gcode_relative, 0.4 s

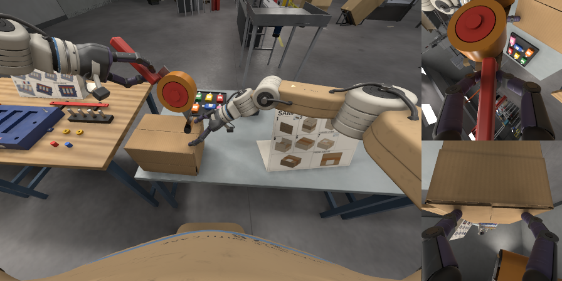R 469 67 212, 8 75 -65, -99 10 0, 104, tips 0 -60 146, 0 61 146. L 482 178 439, 59 -63 -50, 7 67 -74, 15, tips 0 13 144, 0 -18 147. Base. Head 0 52. Camera 93 1 637, 61 0 -79, 0 -100 0

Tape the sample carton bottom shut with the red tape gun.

T1 G91 G1 X0.0 Y0.0 Z0.0 A0.0 B0.0 C0.0 S101.0
T2 G91 G1 X-12.2 Y-0.3 Z1.1 A3.2 B11.1 C2.8 S0.3
